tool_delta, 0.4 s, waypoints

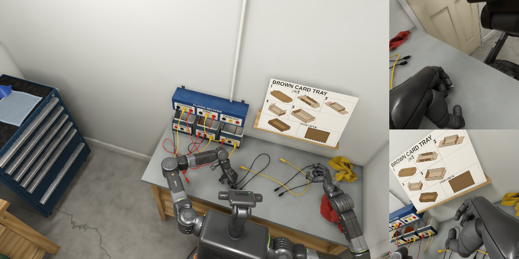R 532 1232 658, -71 42 56, 62 1 78, 9, tips 17 29 106, 18 64 108, 6 43 74, -10 40 66, -22 39 59. L 177 1594 740, -18 96 -21, -77 0 64, 29, tips 16 -18 107, 15 -80 110, 6 -44 74, -10 -40 66, -22 -39 60. Base. Camera 1602, -1 81 59, 100 1 0

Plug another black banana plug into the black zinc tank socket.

R500500500500500499500t500500500i500500500m500500500r500500500l500500500 L497481478501508500487t501490497i502512497m500500498r500500498l501499498 B500500500
